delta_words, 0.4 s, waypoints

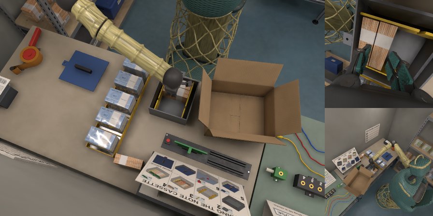R 39 1085 491, 6 97 24, -32 25 -91, 49. Base. Camera 1207, -2 94 34, 100 2 0

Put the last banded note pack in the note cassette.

R left 22 up 35 near 34 tipaway 0 open 27 B500500500
